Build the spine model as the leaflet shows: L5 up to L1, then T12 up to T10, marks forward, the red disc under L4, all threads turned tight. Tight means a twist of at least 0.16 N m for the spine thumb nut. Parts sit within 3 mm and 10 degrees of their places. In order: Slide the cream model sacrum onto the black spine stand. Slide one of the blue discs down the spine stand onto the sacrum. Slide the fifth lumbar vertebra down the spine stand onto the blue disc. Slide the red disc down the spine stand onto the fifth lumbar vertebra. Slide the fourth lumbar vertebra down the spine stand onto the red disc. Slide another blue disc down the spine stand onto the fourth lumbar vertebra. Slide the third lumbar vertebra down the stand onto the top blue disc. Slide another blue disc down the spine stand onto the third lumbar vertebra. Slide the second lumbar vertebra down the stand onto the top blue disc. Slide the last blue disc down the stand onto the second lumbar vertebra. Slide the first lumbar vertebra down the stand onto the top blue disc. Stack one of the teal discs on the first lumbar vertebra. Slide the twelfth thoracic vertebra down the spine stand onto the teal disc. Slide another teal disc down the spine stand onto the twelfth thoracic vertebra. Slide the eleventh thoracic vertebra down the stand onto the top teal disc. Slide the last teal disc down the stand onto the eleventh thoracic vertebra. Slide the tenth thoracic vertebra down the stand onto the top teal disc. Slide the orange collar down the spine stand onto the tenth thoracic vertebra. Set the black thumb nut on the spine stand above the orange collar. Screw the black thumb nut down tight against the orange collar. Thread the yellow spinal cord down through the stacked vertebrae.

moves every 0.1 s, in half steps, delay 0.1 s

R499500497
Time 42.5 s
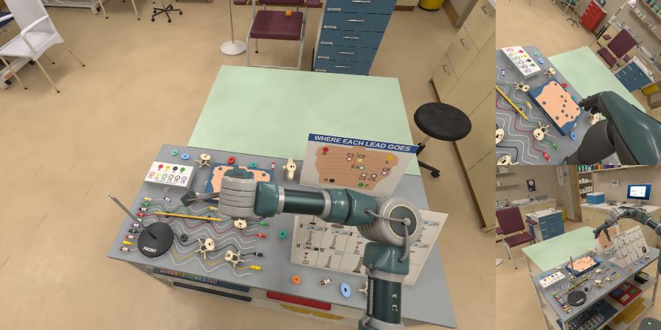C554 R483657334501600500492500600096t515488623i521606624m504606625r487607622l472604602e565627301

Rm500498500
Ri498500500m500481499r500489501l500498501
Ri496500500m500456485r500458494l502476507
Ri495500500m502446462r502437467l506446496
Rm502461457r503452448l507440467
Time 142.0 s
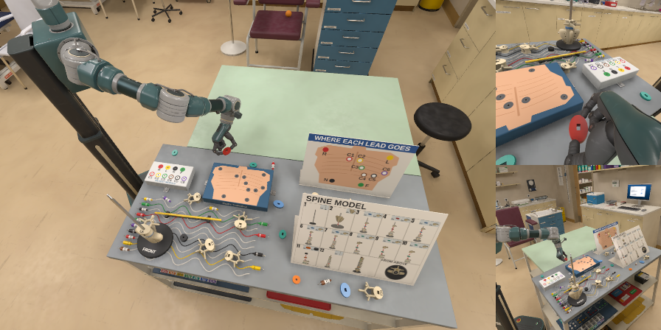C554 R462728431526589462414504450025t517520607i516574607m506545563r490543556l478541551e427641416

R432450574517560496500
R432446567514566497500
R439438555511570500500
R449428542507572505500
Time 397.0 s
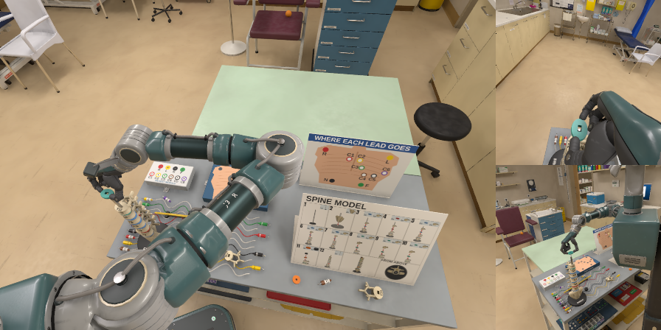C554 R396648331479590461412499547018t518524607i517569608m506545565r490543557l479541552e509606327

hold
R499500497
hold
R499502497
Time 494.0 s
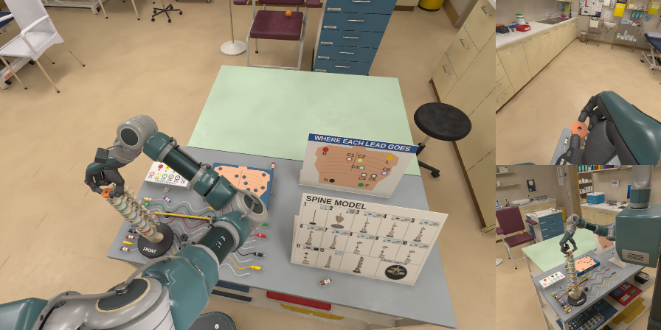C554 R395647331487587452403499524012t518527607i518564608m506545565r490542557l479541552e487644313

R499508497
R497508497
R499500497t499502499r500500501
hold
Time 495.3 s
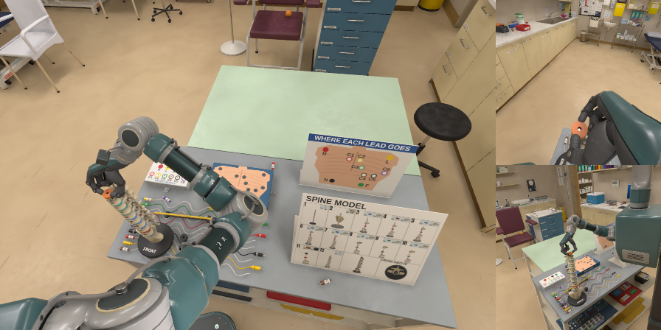C554 R396648331487587452403499524012t518527607i517564608m506545565r490542558l479541552e488644313

hold
R499502497
hold
R499502497
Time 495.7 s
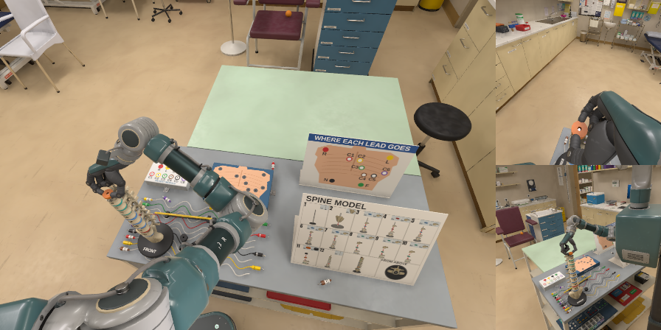C554 R395649331487587452403499524012t518527607i517564608m506545565r490542558l479541552e488644313

hold
R497502497
hold
hold
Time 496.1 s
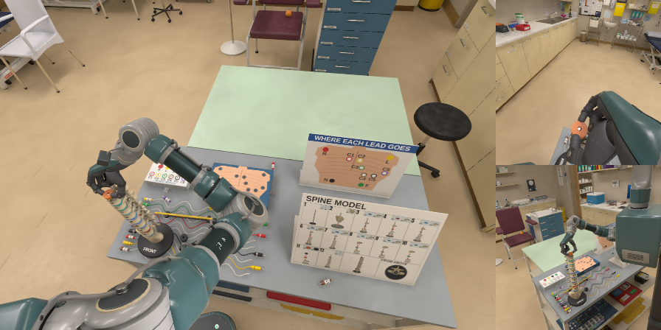C554 R395649331487587452403499524012t518527607i517564608m506545565r490542558l479541552e488645312

R499500497
R499502497
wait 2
R499502497
hold
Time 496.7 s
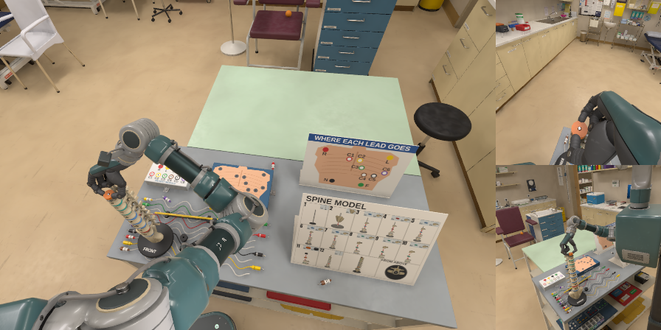C554 R396650331487587452403499524012t518527607i517564608m506545565r490542558l479541552e488645312

hold
R497500497
R497502497
hold
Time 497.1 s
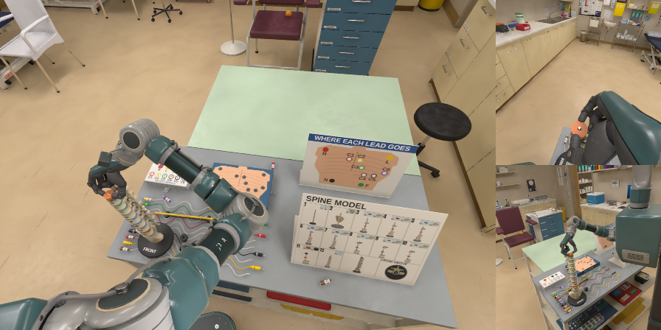C554 R395650331487587452403499524012t518527607i517564608m506545565r490542558l479541552e488645312

hold
R499500497
hold
R499502497
hold
R497502497
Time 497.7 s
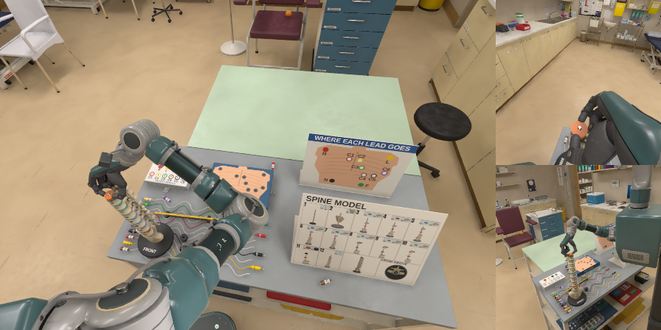C554 R396651331487587452403499524012t518527607i517564608m506545565r490542558l479541552e488645312

hold
R497502497
hold
R499502497
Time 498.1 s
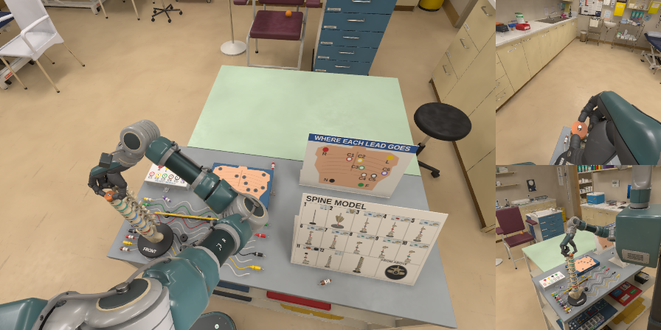C554 R395651331487587452403499524012t518527607i517564608m506545565r490542558l479541552e488645312

hold
hold
R497500497
R497502497
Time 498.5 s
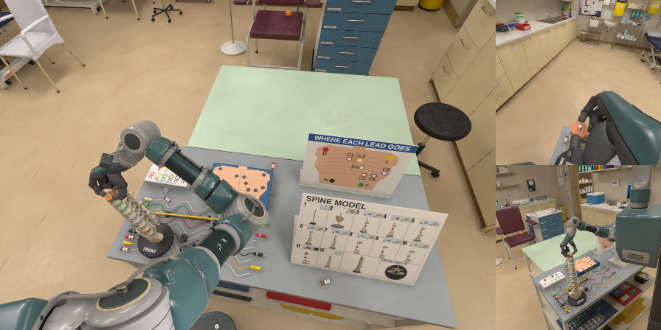C554 R396652331487587452403499524012t518527607i517564608m506545565r490542558l479541552e488645312

hold
R499502497
hold
R499502497
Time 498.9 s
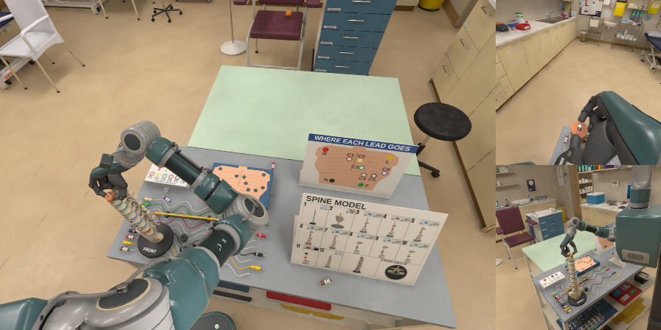C554 R395652331487587452403499524012t518527607i517564608m506545565r490542558l479541552e488646311

hold
hold
R499502497
hold
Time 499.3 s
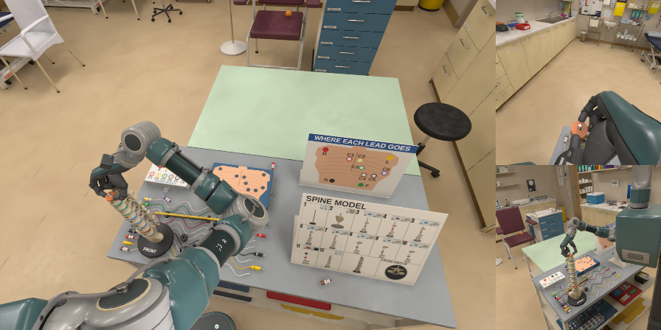C554 R396652331487587452403499524012t518527607i517564608m506545565r490542558l479541552e488646311

hold
R497502497
hold
hold
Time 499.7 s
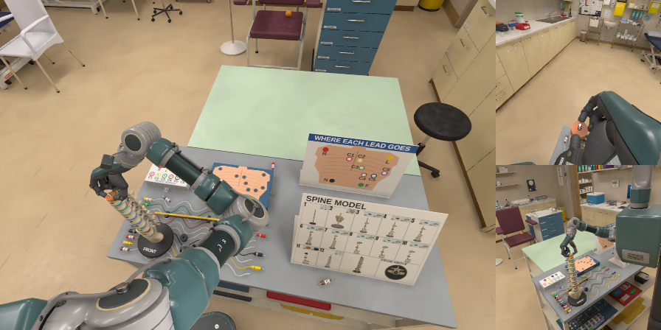C554 R395653331487587452403499524012t518527607i517564608m506545565r490542558l479541552e488646311

R499498497t499502498i501494497
R497496497t499503498i501493497m500500499r500500499
Rr500501498l500501499
R497496497t499501499i501495498r500501499
R499496497
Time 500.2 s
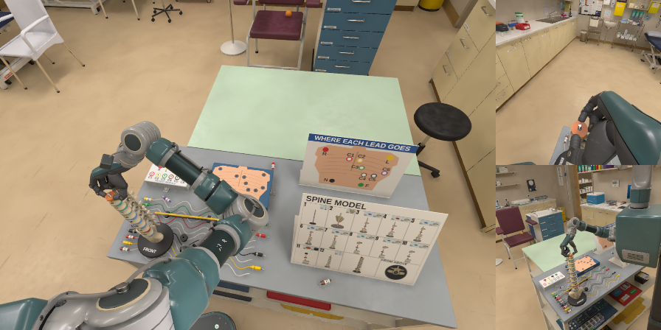C554 R395652331487587452403500524012t518528607i518564608m506545564r490542557l479541552e488646311

R498496499m500500501r500500501l500499501
hold
R497500497
R499502497
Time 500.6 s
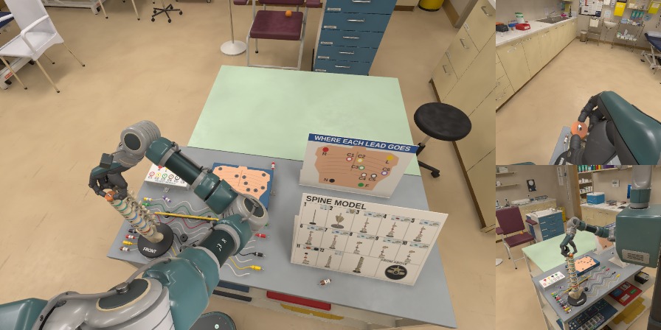C554 R395652331487587452403499524012t518527607i518564608m506545565r490543558l478541552e488645312

R498502499
R498502499
R498502499
R499504497
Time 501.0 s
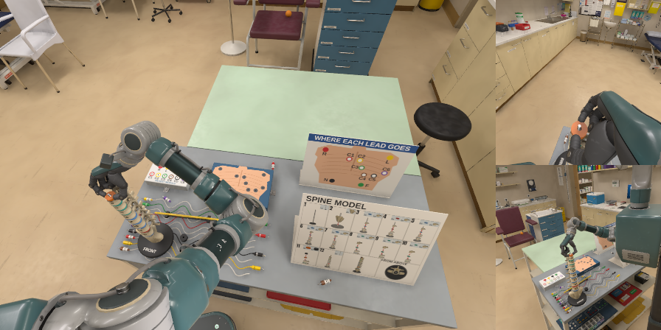C554 R395652331487587452403499524012t518527607i518564608m506545565r490543558l478541553e488646311

R499504497t500502499
R499504497
Rt499503498i501494497
R499502497m500500499r500500499l501501499
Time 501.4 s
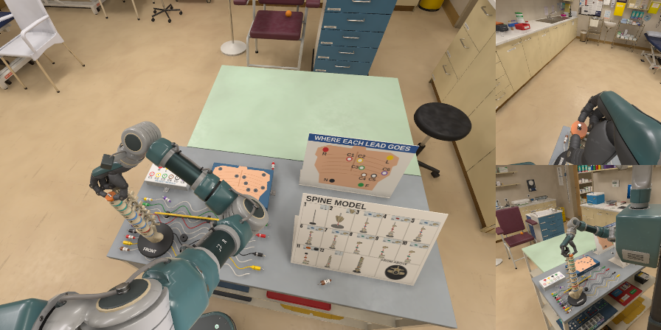C554 R395653332487587452403499524012t518527607i518564608m506545565r490543558l478541553e488646311

R500498496t498504498i501493497
Rt498505498i501492497m500500498l500501499
R500500496t499505498i502492496r500500499
Rt499502498i501494497
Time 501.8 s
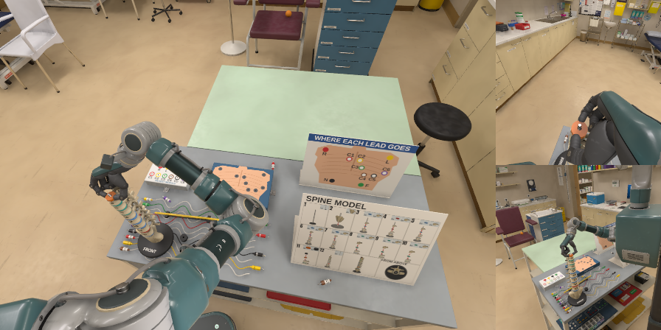C554 R396653331487587452403500524012t518528607i517564608m506545563r490543557l478542551e488646311

R499502497m500500501
hold
R500500496t499503499i501492497
R500498496t499504498m500500499
Rt500505498i502491496
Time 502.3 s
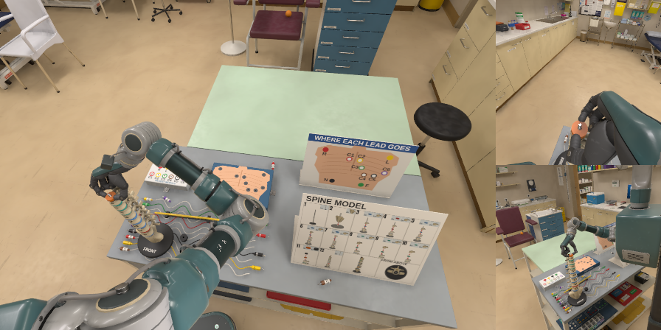C554 R396653331487587452403499524012t518528606i517565608m506545564r490543556l478542551e488646311

R497500497t500506497i502490495
Rt500505498i502491496
R498502495t499503498i501493496
Rt499501499i500495498
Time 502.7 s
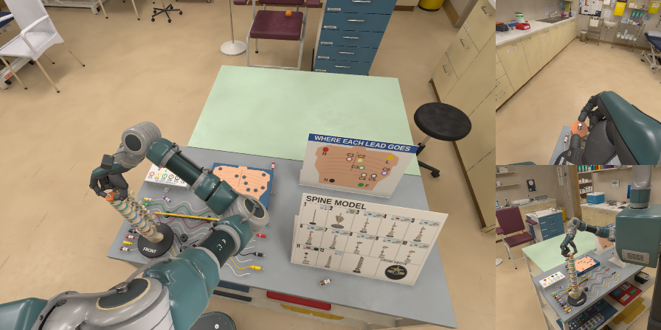C554 R396653331487587452403500524012t518528607i518564608m506545563r490543556l478542551e488646311

Ri500494497m500500501
R495498496t499502499i501493497
Rt499503499i501492497
hold
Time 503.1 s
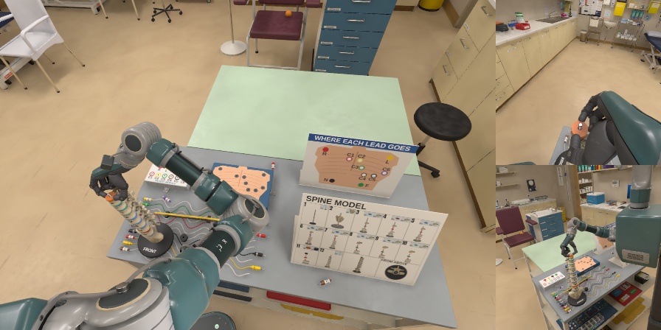C554 R396653331487587452403500524012t518528607i518564608m506545563r490543556l478542551e488646311

R497502497t500501499i501495498
Rr500500501l501499501
R500504496m500500501
R497502497t499503498i501494497
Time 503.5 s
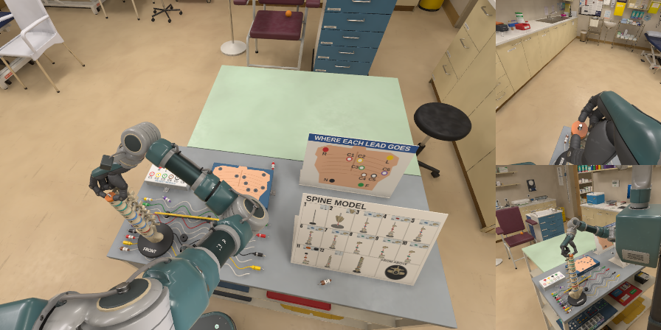C554 R395653331487587452403499524012t518527607i518564608m506545564r490543557l478541552e488646311

R497498497i501493497m500500499r500500499
Rt499504498i501492496l500501499
hold
R497500497t499502499i501494498
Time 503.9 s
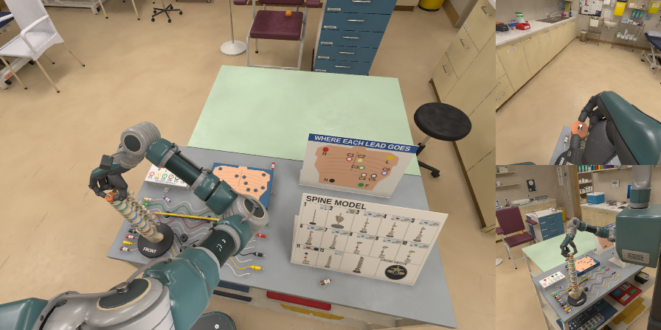C554 R395653331487587452403500524012t518527607i518564608m506545563r490543557l478542551e488646311

R497502497t499501499i501495498m500500501
Rr500500501l500499501
R499504497t499502499
Ri501494497
R499502497t499503499i501493497r500500499
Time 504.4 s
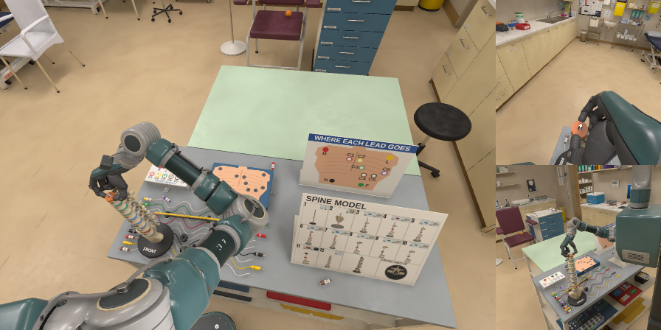C554 R395653331487587452403499524012t518527606i518564608m506545564r490543557l478541552e488646311

Rt499504498i501492496m500500499l501501499
R497500497t500505498i502491496
R499500497t500506498
R497498501r499501499
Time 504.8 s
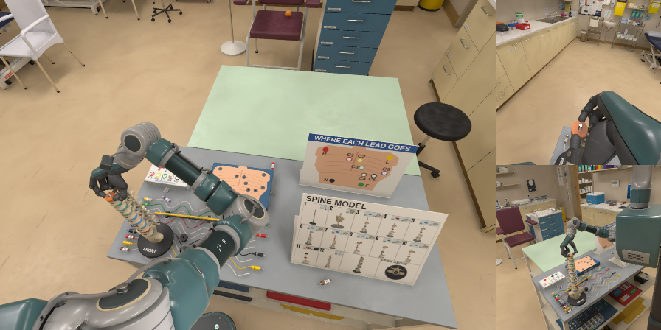C554 R395653331487587452403500524012t518527607i518564608m506545563r490543557l478542551e488646311

R496496499t499506497
R496498494t499504498i501492497
R498500495t499502499i500495498
R498502495r500500501
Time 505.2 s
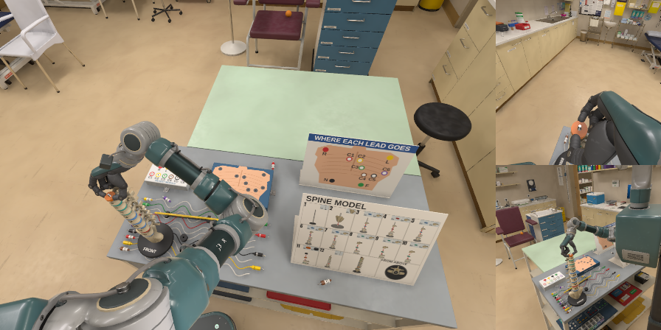C554 R395652331487587452403500524012t518527607i518564608m506545563r490543556l478542551e488646311

Rm500500501r500499501l500499501
R499504497t499502498
Rt499503498i501494497
Ri501493497
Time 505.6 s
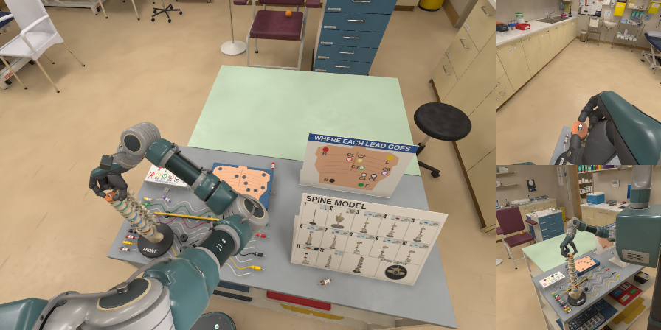C554 R395653331487587452403499524012t518527607i518564608m506545564r490542557l478541552e488646311

R499500497t499504498i501492496m500500499r500501499l500501499
Rt499505498
Rt500506497i502491495
R498500499t499505497i501491496
R499498502
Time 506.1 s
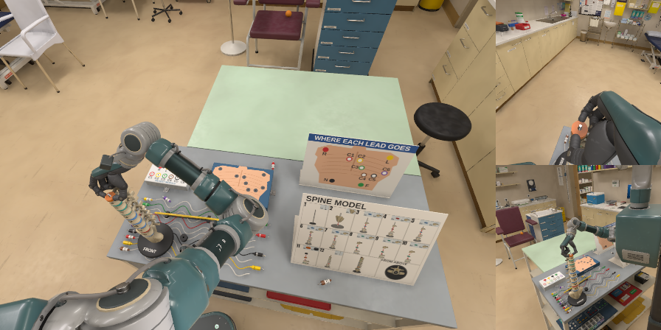C554 R395653331487587452403500524012t518528607i518564608m506545563r490543556l478542551e488646311

Rt499503498i501494497
R499496502t499501499i501495498
R500494500m500500501r500499501l501499501
R499496497
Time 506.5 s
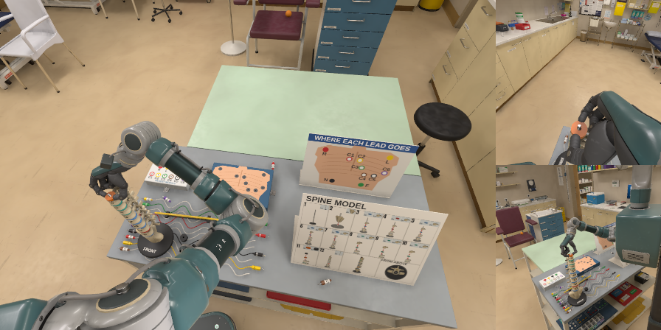C554 R395652332487587452403500524012t518527607i518564608m506545563r490543556l478542551e488646311

R500498496t499503498i501494497
R500502496t499502499i501495498
hold
R499502497m500500501
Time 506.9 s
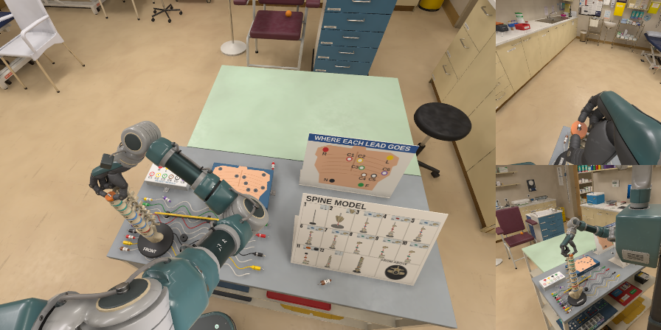C554 R396652331487587452403499524012t518527607i518564608m506545564r490542557l478541552e488646311

R499502497
R498502499
R500502500
Rt499502498r500500501
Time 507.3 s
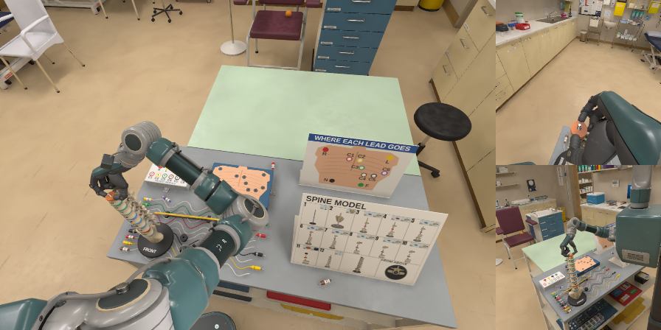C554 R396653332487587452403499524012t518527607i518564608m506545565r490542557l478541552e488646311

R500500500t499503498i501494497
R501496498i501493497m500500499r500501499
R501498498t499504498i501492496l500501499
R499500497t499505498i501491496m500500498
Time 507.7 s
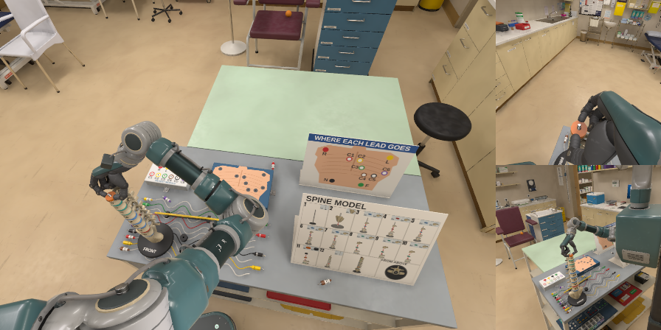C554 R396652332487587452403500524012t518528607i518564608m506545564r490543557l478541552e488646311

Rt499506497i502490495r500500499
R499502497
Ri502491495
R501502498
